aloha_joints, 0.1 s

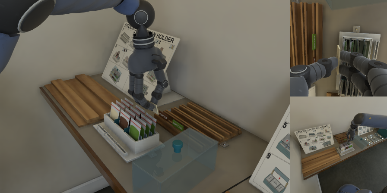R joints 147 29 -127 102 -75 39 -30, 738 -201 132, 10 -3 -99, -99 -6 -10, 0, tips 0 -11 176, 15 9 177, -15 9 177. Torso joints 279. Base. Camera 342 -853 518, 45 78 -44, 86 -50 -1
[2.560, 0.502, -2.224, 1.777, -1.310, 0.687, -0.526, 0.00, 0.000, -0.011, 0.176, 0.015, 0.009, 0.177, -0.015, 0.009, 0.177, 0.279, 0.000, 0.000, 0.000]

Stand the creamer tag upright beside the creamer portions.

[2.579, 0.491, -2.153, 1.886, -1.308, 0.657, -0.397, 0.00, 0.000, 0.002, 0.170, 0.015, 0.001, 0.173, -0.015, 0.000, 0.174, 0.279, 0.000, 0.000, 0.000]
